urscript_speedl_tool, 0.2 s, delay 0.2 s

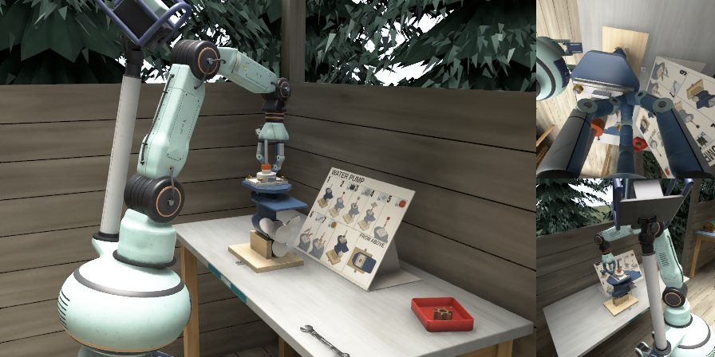R 13 313 1712, -4 99 -12, 100 5 6, 0, tips 0 -5 143, 9 2 145, -5 5 144. Base. Camera 1313, 0 20 98, 100 0 0

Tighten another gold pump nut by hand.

speedl(in_tool([0.000, 0.001, -0.001, -0.03, -0.02, 2.04]), a=5)
rq_move(255)
set_thumb([0.000, 0.000, 0.000])
set_index([0.000, 0.000, 0.000])
set_middle([0.000, 0.000, 0.000])
set_base([0.000, 0.000, 0.00])
